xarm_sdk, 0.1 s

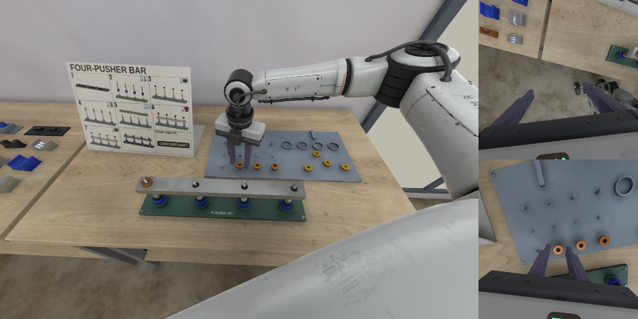R 482 -152 35, 0 0 -100, -67 -74 0, 40. L 392 442 257, 0 0 -100, 0 -100 0, 128. Base. Head -20 50. Camera 143 -26 479, 60 -22 -77, -34 -94 0
right.set_servo_cartesian([482.3, -152.1, 34.6, 179.9, 0.1, -42.2])
right.set_gripper_position(263)
left.set_servo_cartesian([391.8, 442.4, 256.6, -180.0, 0.0, 0.0])
left.set_gripper_position(850)
base.move(0.0, 0.0, 0.0)
head.move(-20.0, 49.9)

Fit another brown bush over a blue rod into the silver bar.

right.set_servo_cartesian([482.3, -152.1, 27.7, 180.0, 0.0, -42.3])
left.set_servo_cartesian([391.4, 442.5, 256.7, -180.0, 0.0, 0.0])
head.move(-19.9, 49.9)
